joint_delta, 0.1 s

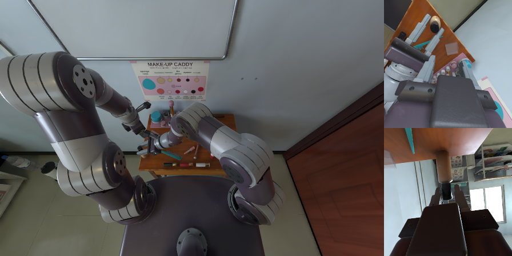R joints -45 36 47 78 121 48 16, 315 271 863, -5 86 -51, -100 -8 -4, 32. L joints 12 14 7 131 6 17 110, 379 253 953, 18 1 -98, 78 61 15, 62. Torso joints 684. Base. Head 0 57. Camera 10 2 1546, 54 0 -84, 0 -100 0

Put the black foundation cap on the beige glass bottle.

R519510478501444509561504 L437440511556203532679503 B500500500 E501500
